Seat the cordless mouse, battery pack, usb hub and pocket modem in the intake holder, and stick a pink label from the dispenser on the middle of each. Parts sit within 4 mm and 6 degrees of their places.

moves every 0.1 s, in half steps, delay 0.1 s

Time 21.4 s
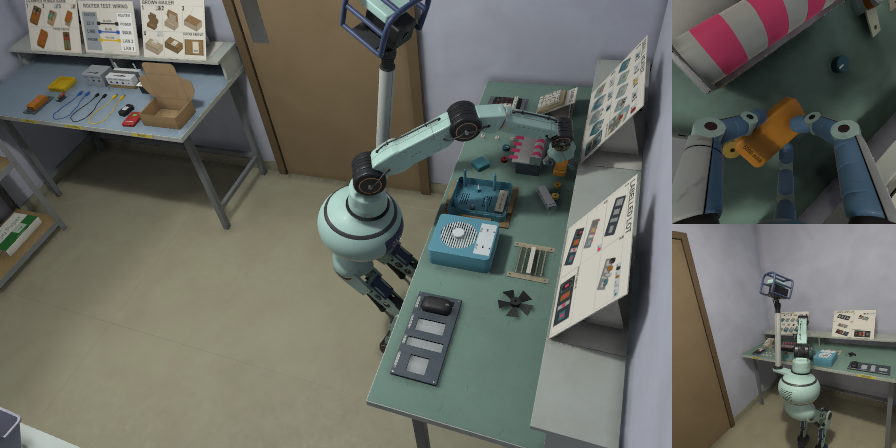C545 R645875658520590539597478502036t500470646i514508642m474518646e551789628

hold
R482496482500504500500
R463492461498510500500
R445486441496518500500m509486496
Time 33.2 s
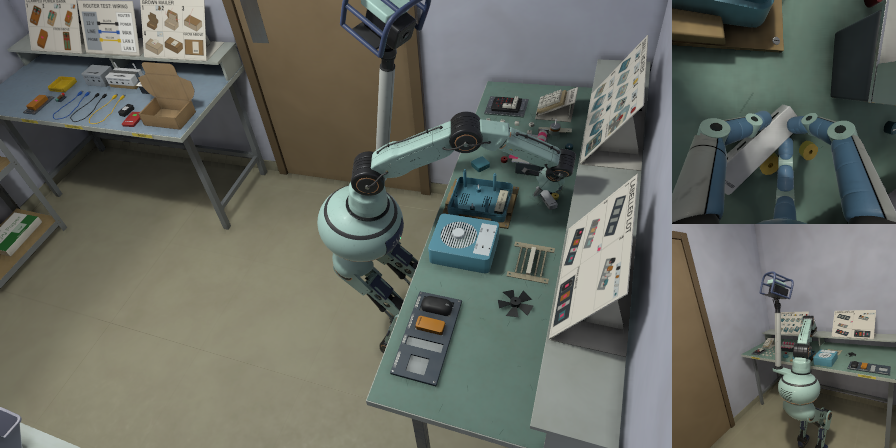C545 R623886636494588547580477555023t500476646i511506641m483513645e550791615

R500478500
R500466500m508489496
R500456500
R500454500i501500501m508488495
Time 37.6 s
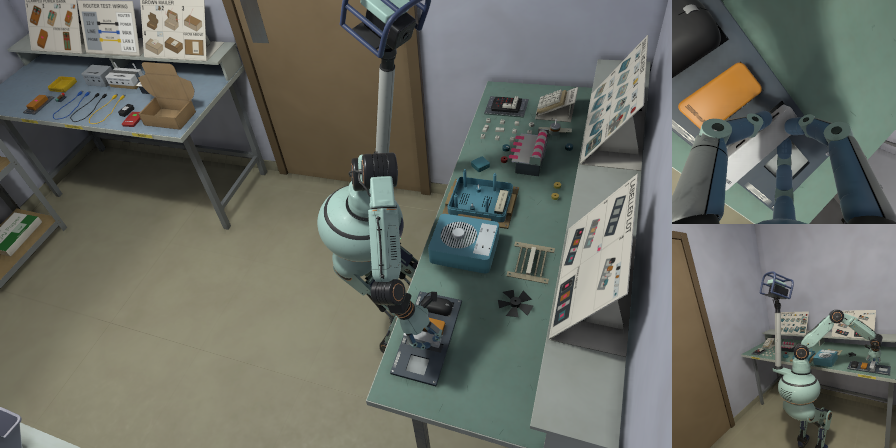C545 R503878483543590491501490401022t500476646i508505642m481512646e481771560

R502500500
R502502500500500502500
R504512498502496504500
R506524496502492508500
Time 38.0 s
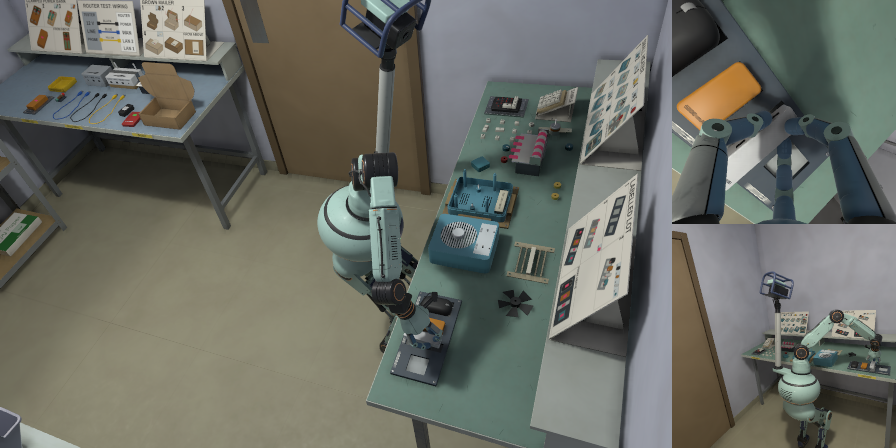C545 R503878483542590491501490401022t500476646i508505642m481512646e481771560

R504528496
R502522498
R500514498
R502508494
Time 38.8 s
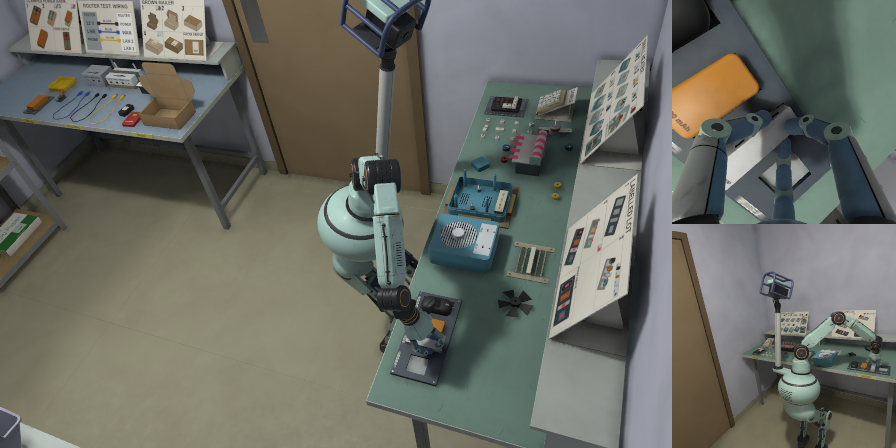C545 R504884482540591489506486401022t500475646i508505641m481511646e482773557

R498506506484500498500
R498504506490500500500
R498504504496500500500
hold
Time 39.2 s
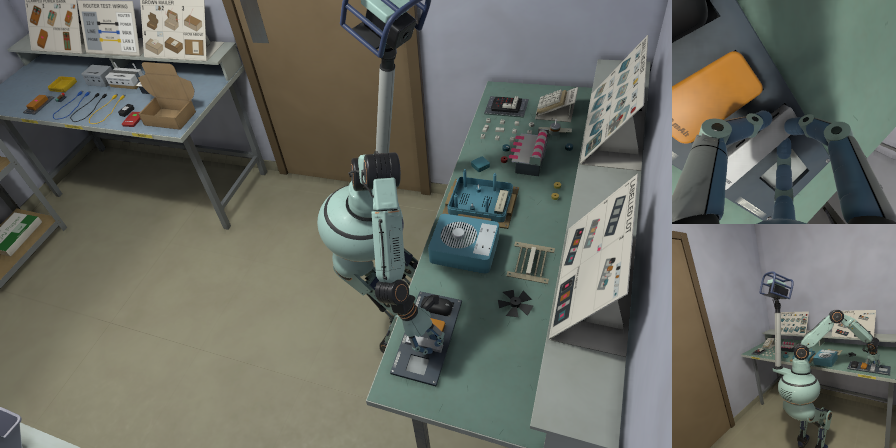C545 R504885483541589482505478403022t500476646i508505641m480512647e482771559

hold
Rt500507498m507492496
R500502500t500502499m502497499
R500500500t500499500i501501500m499500500
R500496500t500496500i503502500m497501500
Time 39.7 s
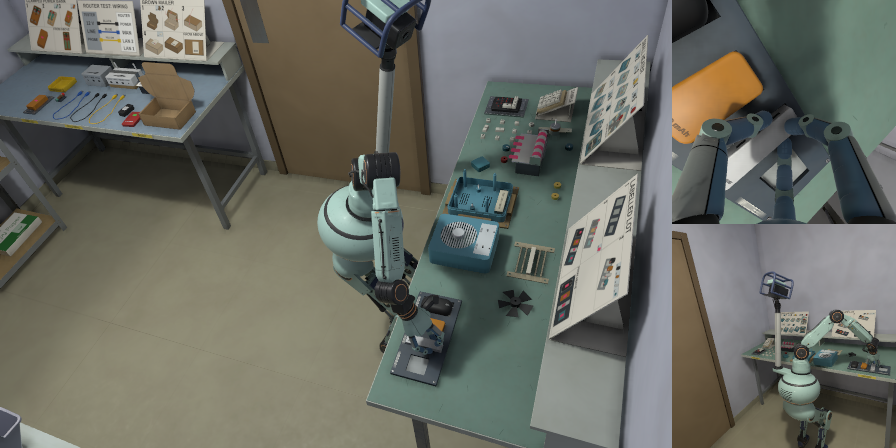C545 R504885483541589482505478403023t500476646i508505641m480513647e482771559

R500490500t500495500i505503501m496502500
R500486500t500493500i512507503m494503499
R500482500t500497500i513507504m496502500
R500480500i511506504
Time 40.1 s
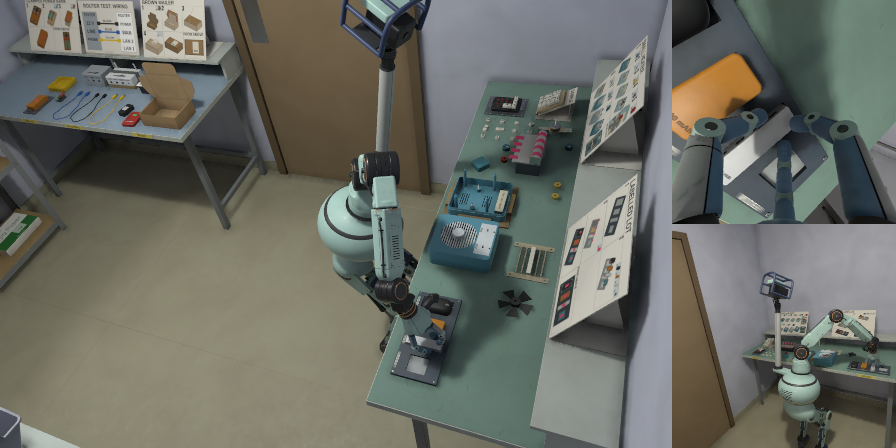C545 R504882483541589482506478403039t500469646i518511644m474515646e482769561

Ri507504502
R500496500
Ri502502501
hold
R500498504t500494501i507504501m494503500
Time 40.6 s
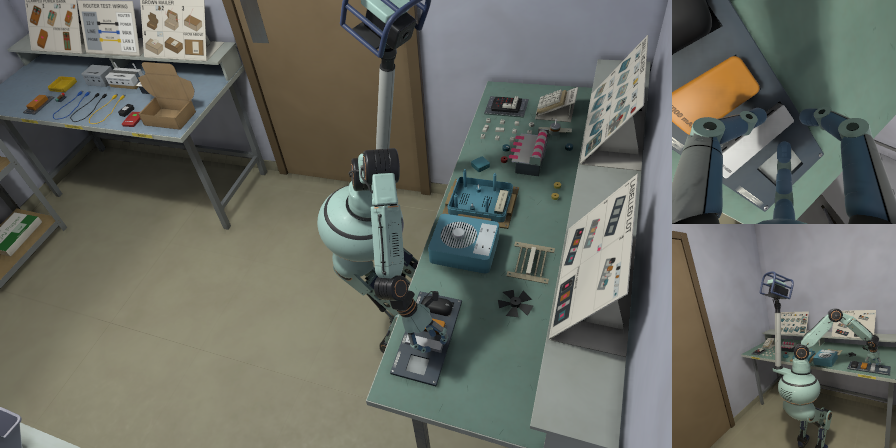C545 R504880483541589482506478403045t500469646i525515646m474516647e482769562

R507488522498498502500t500484500i515508500m486508500
R515476544498494504500
R524464569498492506500
R532456585498490508500
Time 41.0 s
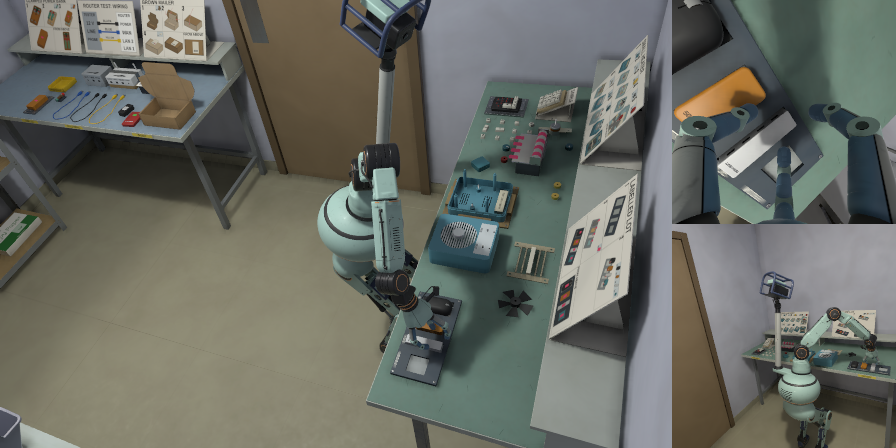C545 R506878487540590482508477403070t500456647i537521647m463521647e483765566

R536452597496490512500i501501500
R537452605496488514500
R537452609498488514500
R539454611498488516500
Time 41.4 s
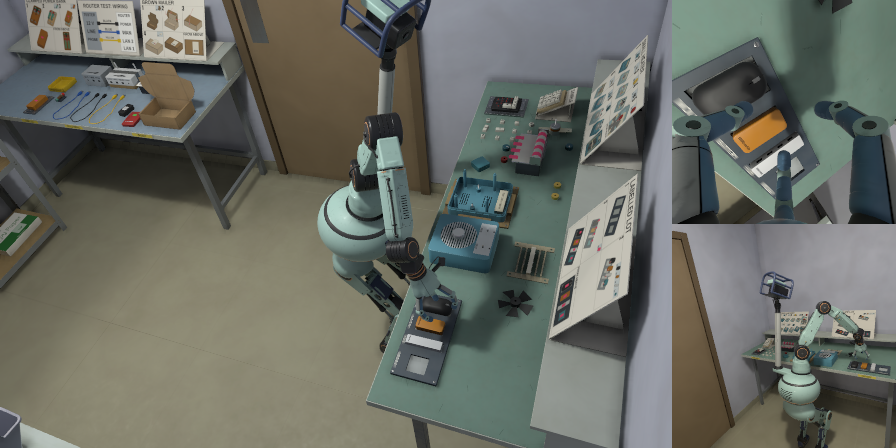C545 R513868508534592481517474405077t500453646i540523647m460523647e487752585

R539458611498486516500
R539460611498486516500
R539462611498486514500
R541464611500486512500
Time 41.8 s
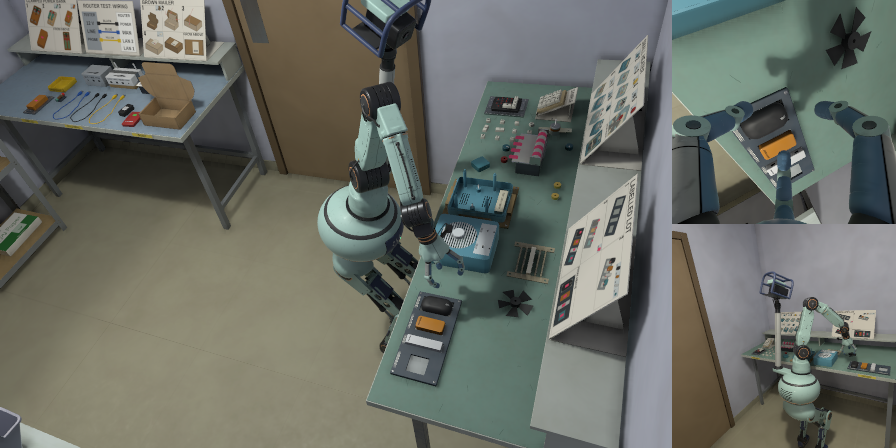C545 R522857535524595480530474408077t500453646i540523647m460523647e485741614

R539468611502488510500
R539470613502486508500
R539472613502484506500
R541474615504484502500
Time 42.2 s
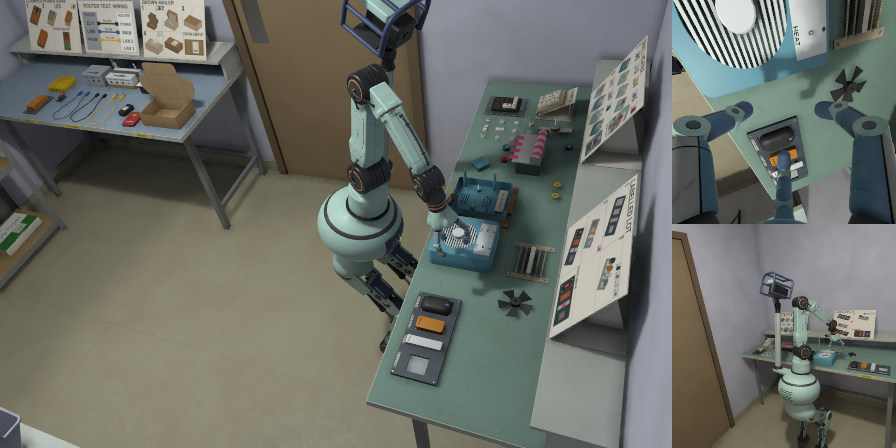C545 R530851559519596481541475412077t500453646i540523647m460523647e474739629

R541478615506484500500
R539480615508484498500
R541482615508484496500
R541486615510484494500
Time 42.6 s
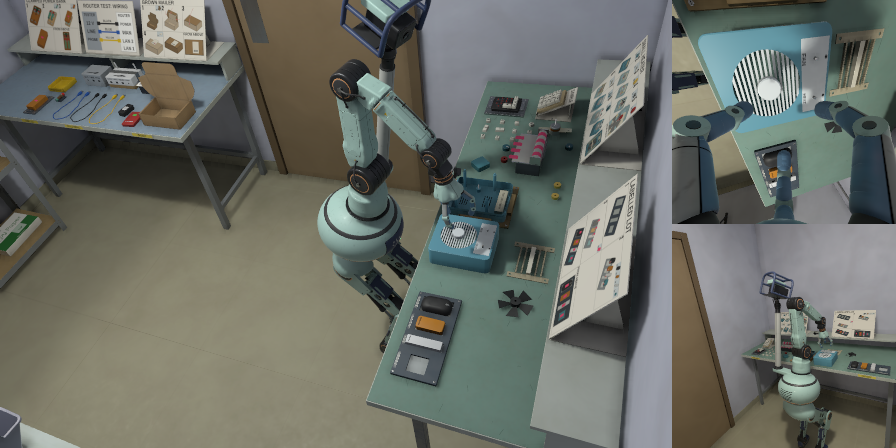C545 R539846584521597486551477417077t500453646i540523647m460523647e462739632

R543490617510484492500
R541494619512484492500
R541498619512482492500
R541502617512482492500
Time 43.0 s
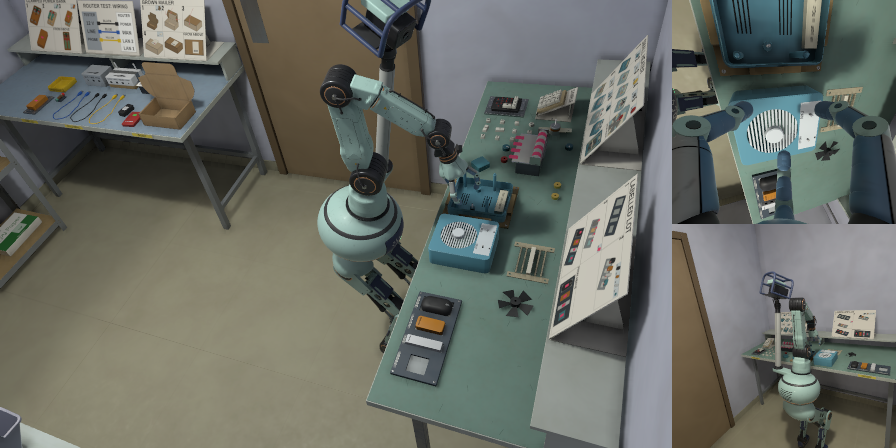C545 R547844610527596495559479422077t500453646i540523647m460523647e457739624

R543506617512484492500
R541512617512484492500
R541518619510484492500
R541524617508486494500
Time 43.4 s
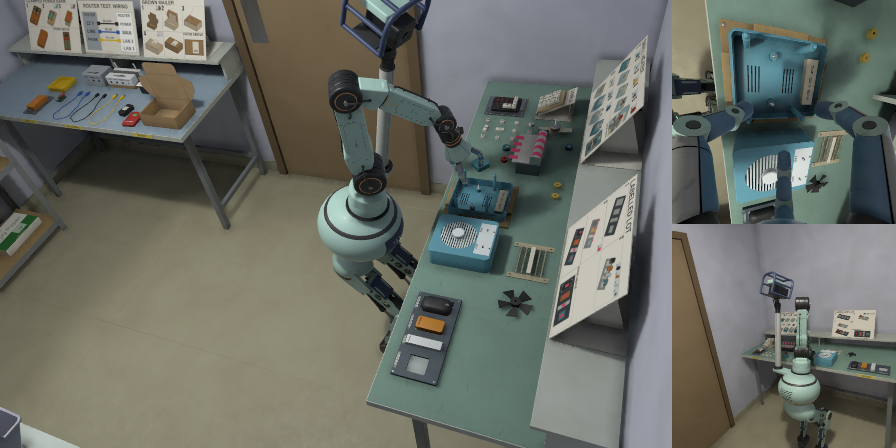C545 R556846635532595504567481429077t500453646i540523647m460523647e466739618

R541532615508486496500
R541540613506486498500
R539548609506486498500
R537556607504488498500
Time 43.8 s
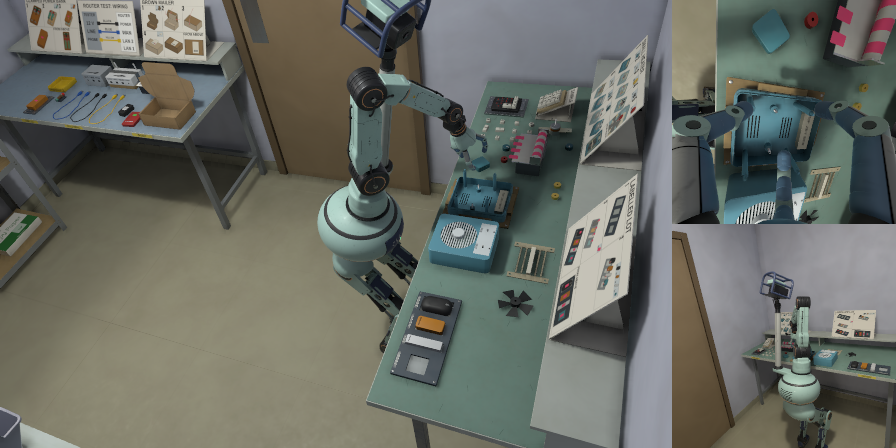C545 R564853659533594510574482435077t500453646i540523647m460523647e486741622

R534562597504490498500
R530562585504490498500
R524556567502492498500
R519546550
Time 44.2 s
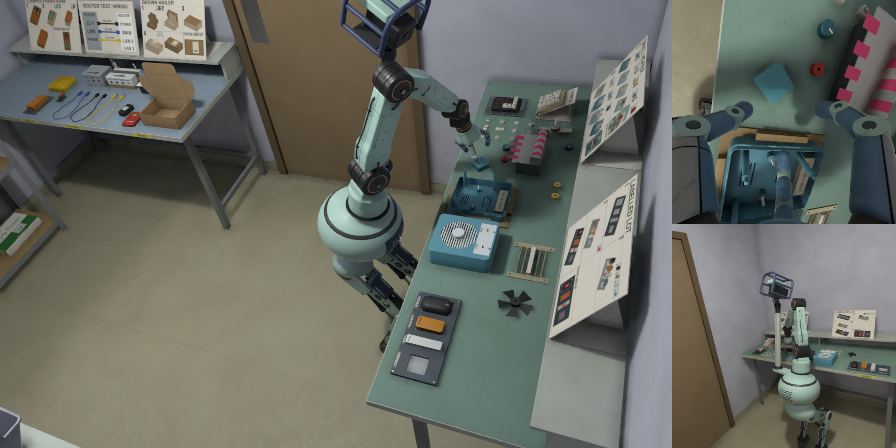C545 R570865677532594514578482440077t500453646i540523647m460523647e500744631

R509526528502498500500
hold
hold
hold
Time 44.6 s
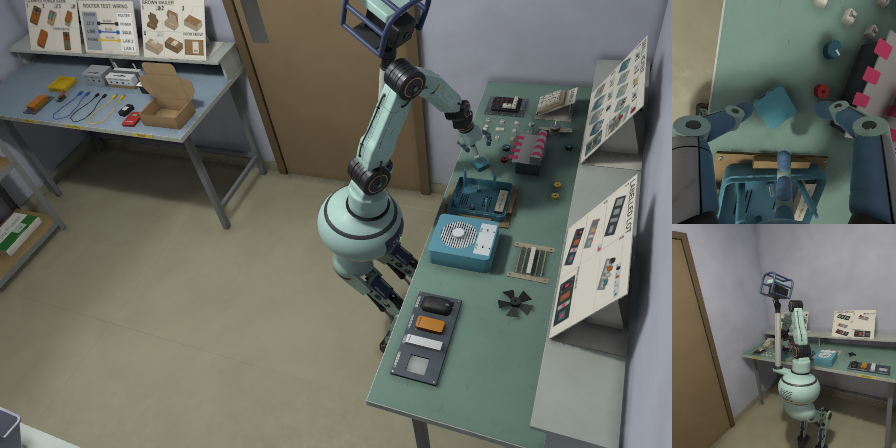C545 R573871684532593515579482441077t500453646i540523647m460523647e507748636

R508516504
R516532510
R522544513500502500500
R524548513
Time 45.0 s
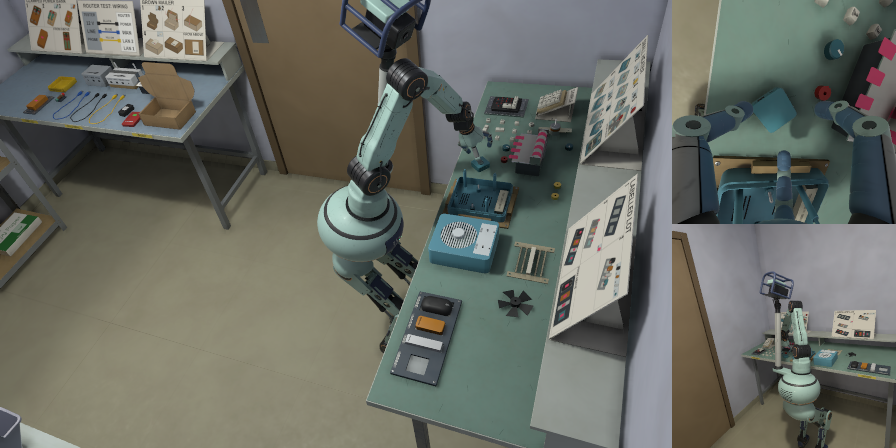C545 R574874685532593515579482441077t500453646i540523647m460523647e510749638

R520544510
R514536506t500506501i495497500m505497500
R508526502t500512501i490494500m510494500
R504518502t500512500i490494500m510494500
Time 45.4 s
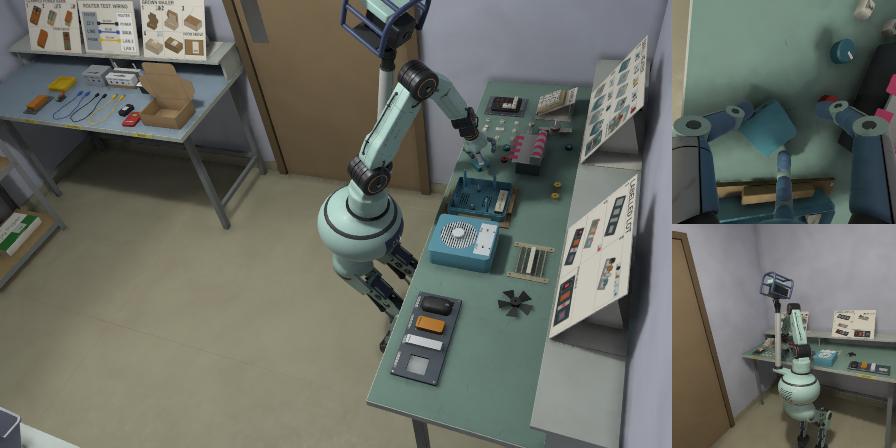C545 R578883687532594515579482441075t500454646i539523647m461523647e519755643

R502510500
R500504500t500502499i498499499m504496499
Rt500505498i495497498m508492497
Rt500508497i492495496m511490495
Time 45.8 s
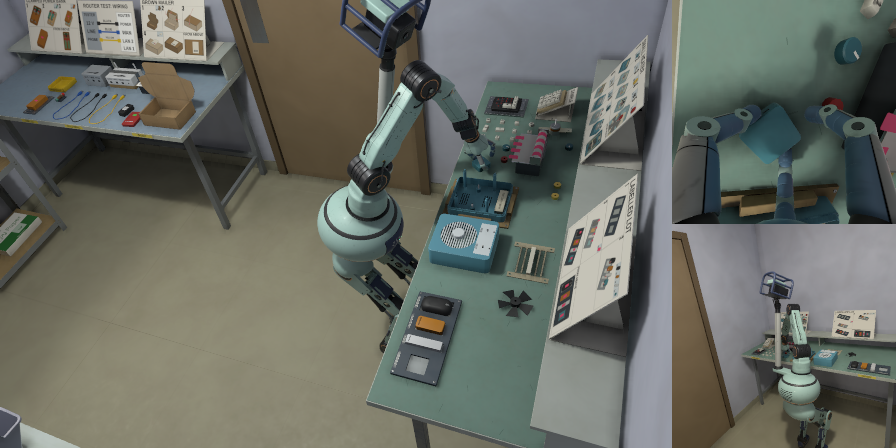C545 R579886687532593515579482441059t500462647i530517647m467522647e520756644

Ri493496497m510490496
R500498500t500512497i493496498m512488496
R500492500m510487497
R500478500
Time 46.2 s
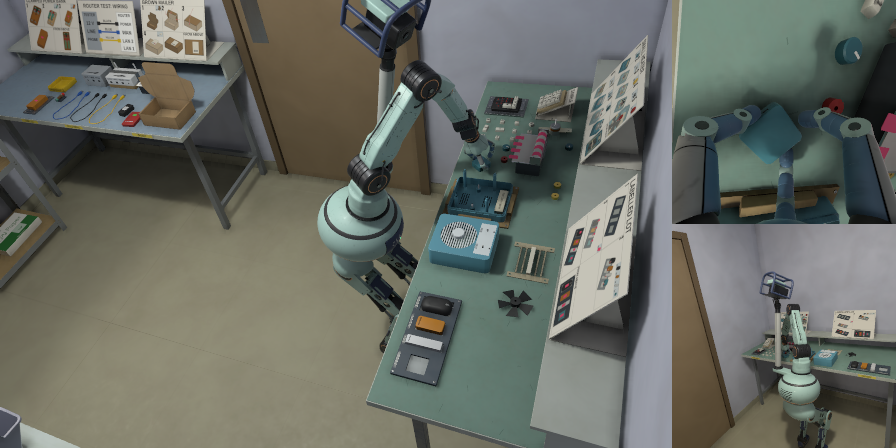C545 R579886687532593515579482441052t500462646i522513643m469522646e520756644

R500466500
R500456500
R500454500t500511498m510485496
R500470500
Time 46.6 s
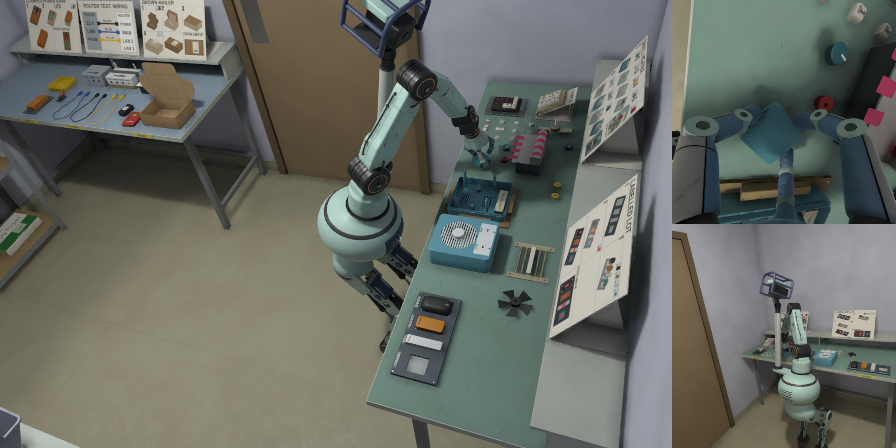C545 R579879687533593515578482441049t500463646i520511643m469522646e516753642

hold
hold
hold
R492480484500506500500
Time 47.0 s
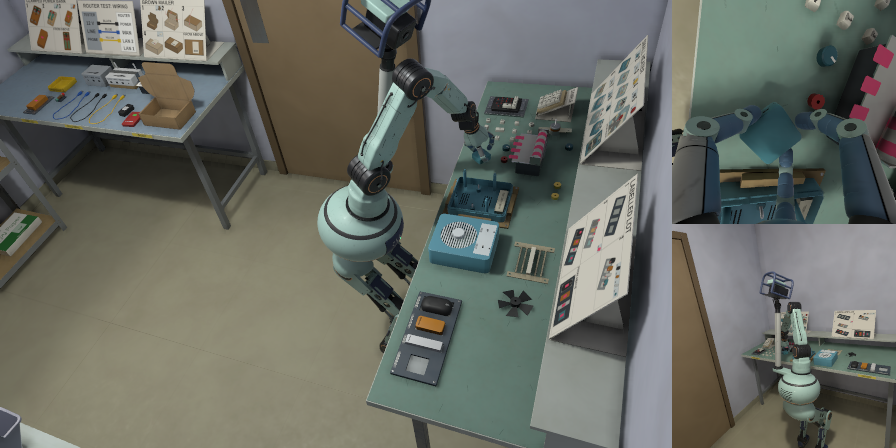C545 R579875687532593515579482441050t500463647i520511643m469521646e514752641

R485458466500512500500
R477440447500518502500
R472432433500522504500m509485496
R466430417500526504500
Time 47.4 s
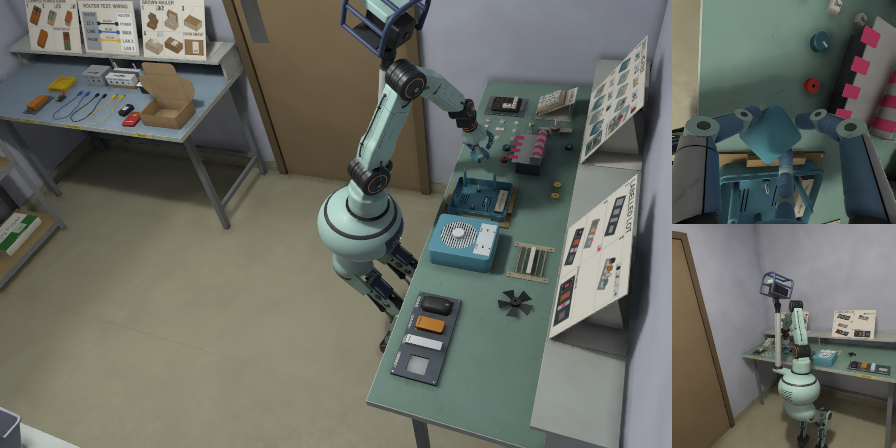C545 R576868681533593513574483435050t500463647i520511643m469521646e506747635

R460430407500530504500
R458436401500534506500
R458446399502534508500
R455456393502536508500
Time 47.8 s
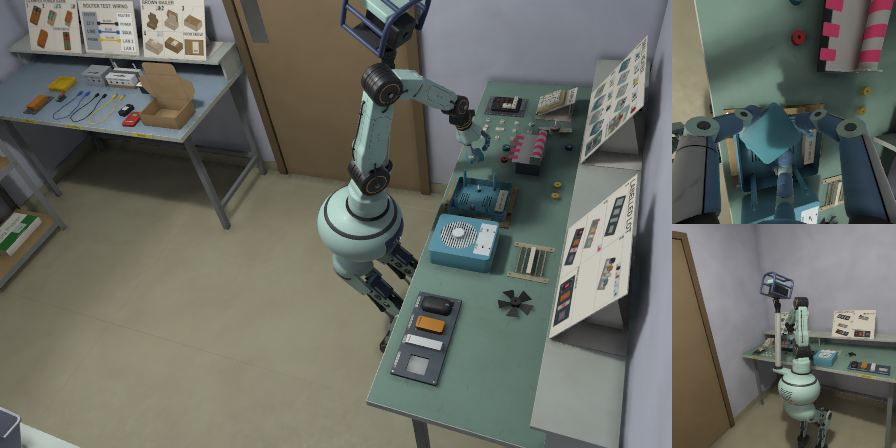C545 R568853661533594507558485420050t500462647i520511643m468521646e487741623

R453464389500538508500
R453472387500538508500
R455480387502538506500
R453486385502540506500
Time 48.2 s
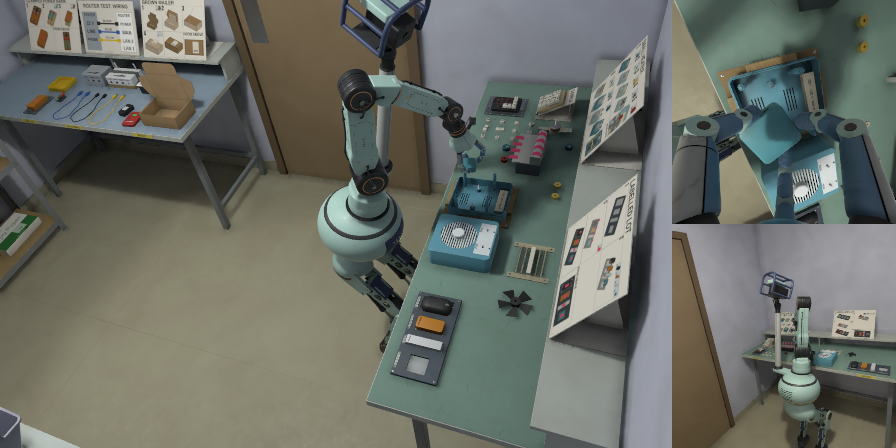C545 R558845638529596501536490407050t500462647i520511643m468521646e468739617

R453492387500540506500m509485496
R453496385500540506500
R453500385498540504500
R453504387498538504500
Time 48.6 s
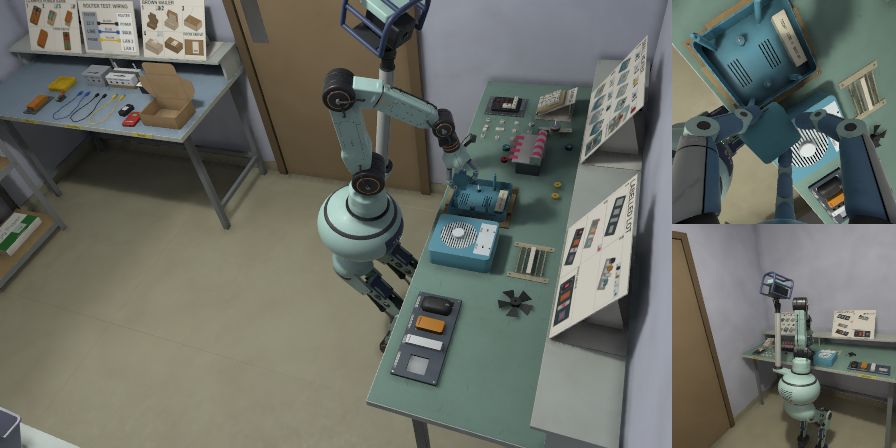C545 R548843613525597495508493401050t500462647i520511643m468520646e457739624

R453508385498540502500
R453512385496540502500
R453516385496538502500
R453518383496538500500
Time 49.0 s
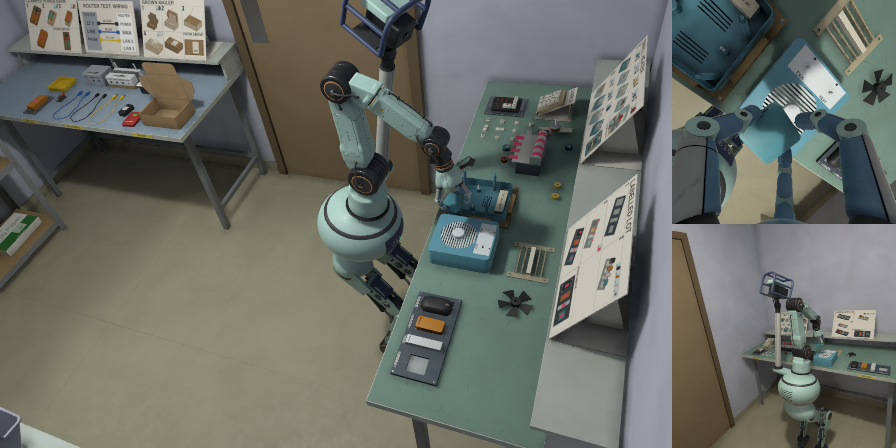C545 R538844589522597489479493402050t500462647i520511643m467520646e459739633

R453520385496538500500
R453522385496538500500
R453526385494538500500
R453528385494538500500
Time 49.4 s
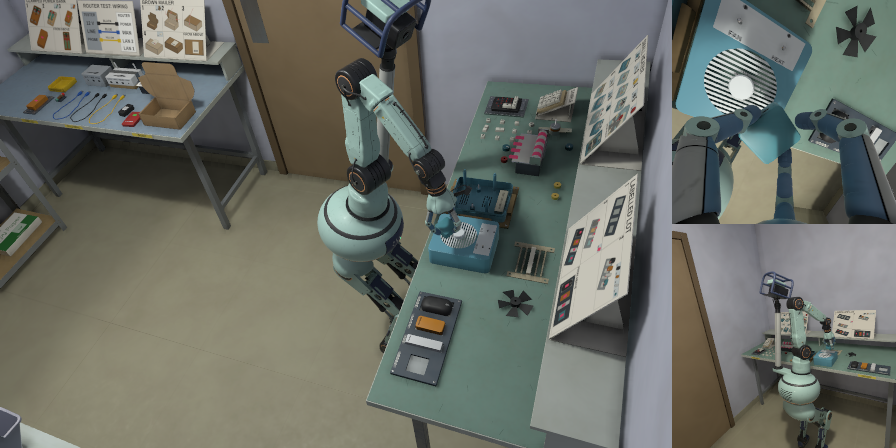C545 R528848564519597482453493412050t500462647i520511643m467520646e472739632

R453528387496538500500
R451530385496538498500
R453532385496536498500
R453534385498536500500
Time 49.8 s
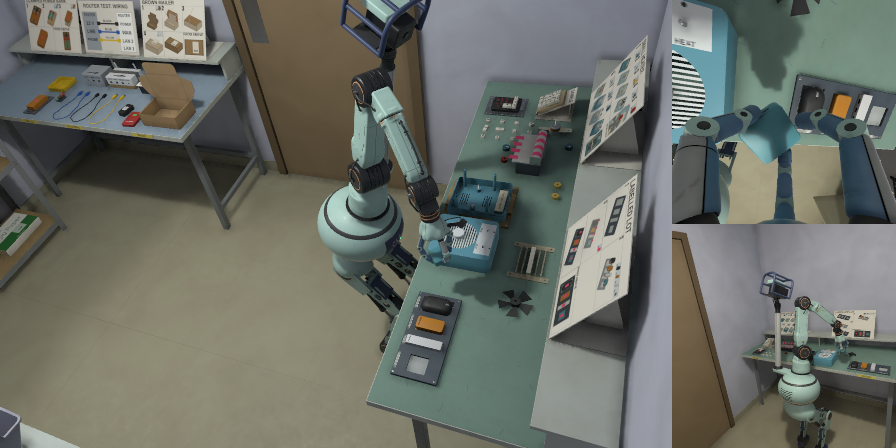C545 R518854539514596476431493428050t500462647i520511643m467520646e483740618

R453534385498536500500
R453536387498534500500
R453536385500534500500
R455536387500534500500
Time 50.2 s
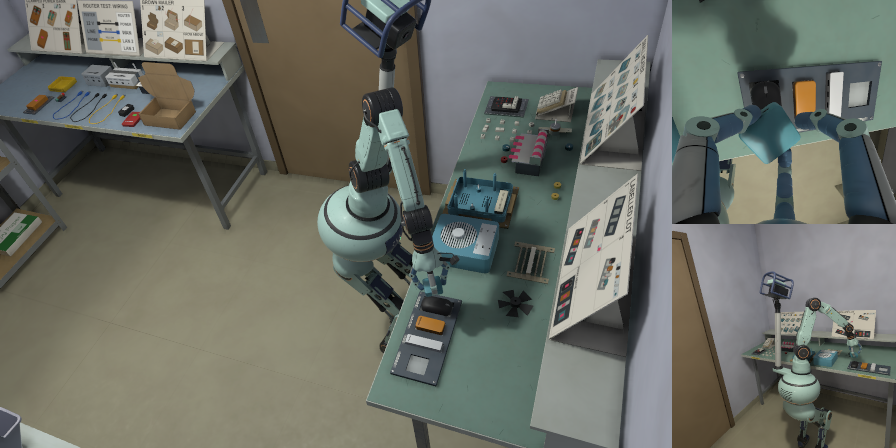C545 R508861515509596473415493449050t500462647i520511643m467520646e488746598

R453538385500534500500
R453538387502532502500
R453536389504530502500
R457536393502530500500
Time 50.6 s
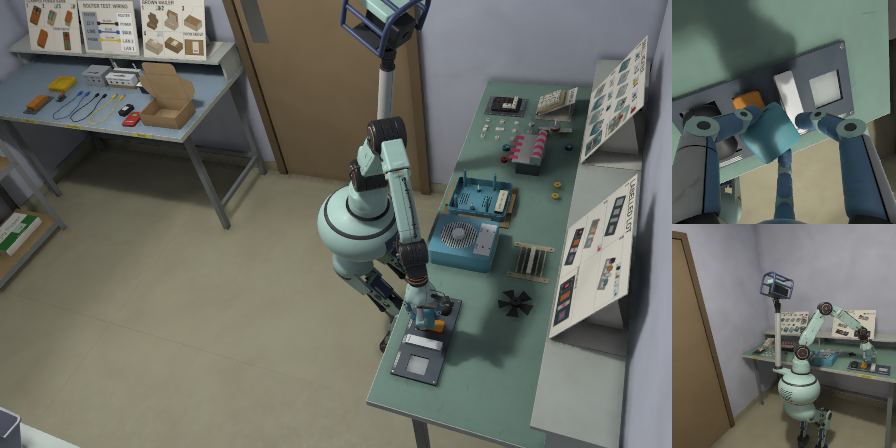C545 R497870488501597475404494473050t500462647i520511643m467520646e489761572

R458534401502526500500
R466526419500520502500
R475518439500514502500
R487510468500508500500
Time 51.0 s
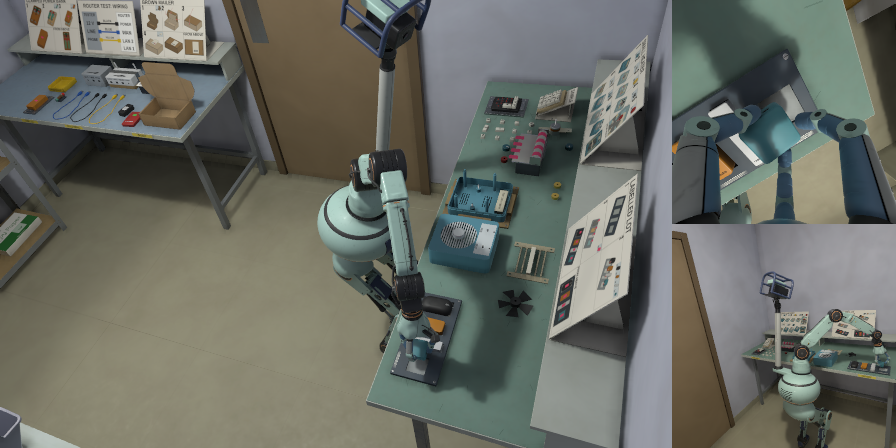C545 R489876468497597478401494490050t500462647i520511643m467520646e486774558

hold
hold
R500500500498500500500
hold
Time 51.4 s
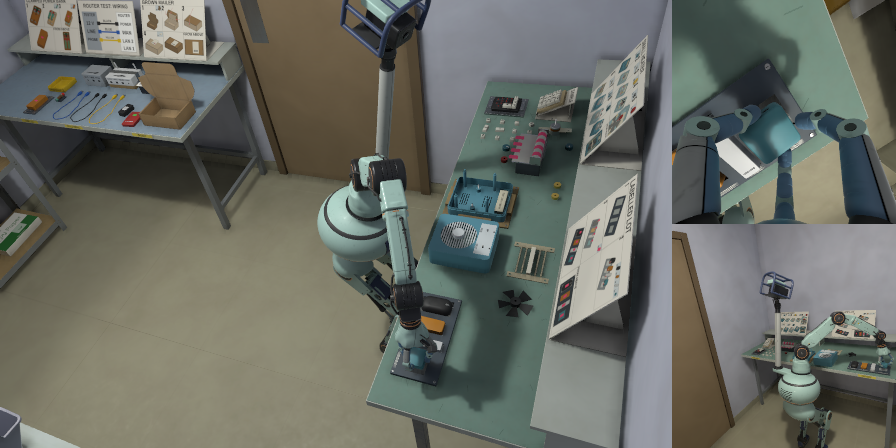C545 R488877466497597478400495492050t500462647i520511643m467520646e486775557

hold
R502512498500498502500
R502524496
R502526496500498500500
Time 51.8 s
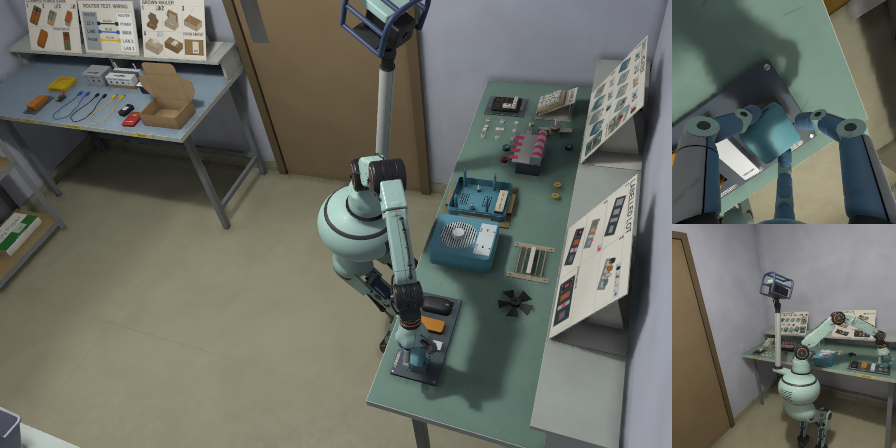C545 R488879466496597477401494492050t500462647i520511643m467520646e486776556

R502522498
R500516500
R496510500
R494504498
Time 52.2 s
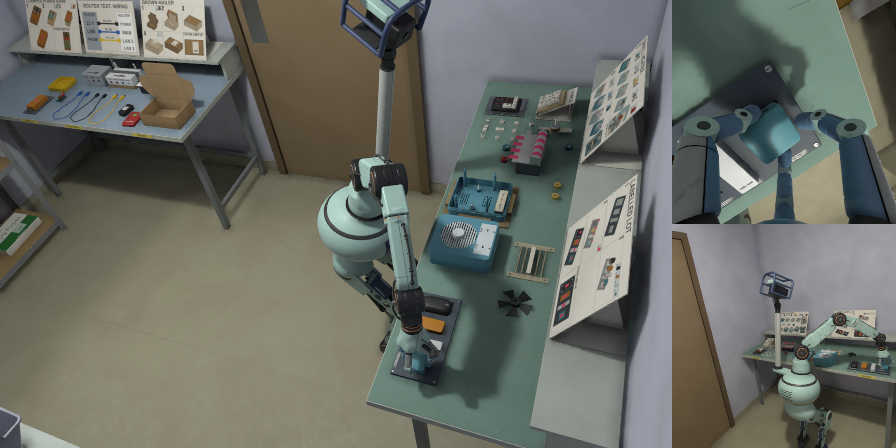C545 R488883465496597477401494491050t500462647i520511643m467520646e486778555

R494502498498498502500m509485497
R496502500494498506500
R500504502492500510500
R504506504490502512500
